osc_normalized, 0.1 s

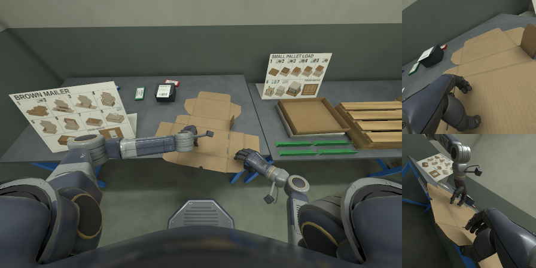R 340 -189 26, 41 40 -82, 58 58 57, 33, tips 15 22 124, 21 70 125, 4 70 125, -12 71 122, -28 72 109. L 472 29 19, 7 -19 -98, -99 -16 -4, 60, tips 16 -11 124, 24 -85 125, 7 -86 126, -9 -40 66, -21 -39 59. Base. Head 0 57. Camera 98 -1 649, 54 0 -84, 0 -100 0

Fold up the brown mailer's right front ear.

[0.009, 0.049, 0.073, 0.000, 0.000, 0.000, 0.34, 0.000, 0.000, 0.000, 0.000, 0.000, 0.000, 0.000, 0.000, 0.000, 0.000, 0.000, 0.000, 0.000, 0.000, 0.000, 0.000, 0.000, 0.000, 0.000, 0.000, 0.000, -0.33, -0.007, 0.008, 0.000, 0.000, 0.000, 0.000, -0.006, 0.009, -0.001, 0.000, 0.000, 0.000, 0.000, 0.000, 0.000, 0.000, 0.000, 0.000, 0.000, 0.000]
